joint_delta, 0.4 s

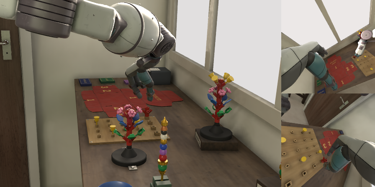R joints 93 26 -94 69 -60 56 81, 791 7 109, 30 15 -94, -51 86 -3, 16, tips 21 33 153, 23 84 154, 9 55 93. L joints 90 52 -37 121 67 -110 51, 610 251 537, 0 0 -100, -100 0 0, 119, tips 22 14 152, 30 -130 154, 6 -130 154. Torso joints 528. Camera 481 -1182 463, 23 93 -27, 97 -24 2

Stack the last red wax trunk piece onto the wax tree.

R447401553306574608339500t500501500i500499500m500500500 L500499500501501499502500
